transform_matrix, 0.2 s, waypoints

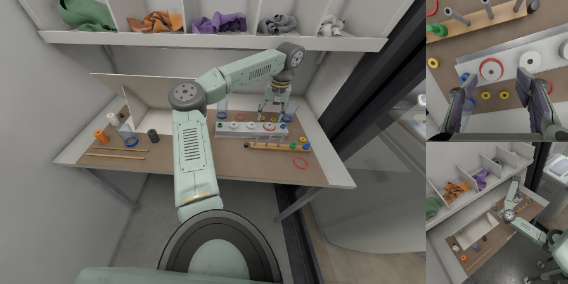R 761 -206 898, -1 -4 -100, 24 97 -4, 70. Base. Head 5 49. Camera 234 6 1305, 66 5 -75, 8 -100 0
matrix: -0.970 0.241 -0.008 0.761 0.241 0.970 -0.042 -0.206 -0.002 -0.043 -0.999 0.898; gripper: 0.070
base: 0.000 0.000 0.000
head: 0.082 0.852

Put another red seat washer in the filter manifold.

matrix: -0.997 0.077 -0.005 0.763 0.078 0.995 -0.070 -0.198 0.000 -0.070 -0.998 0.899
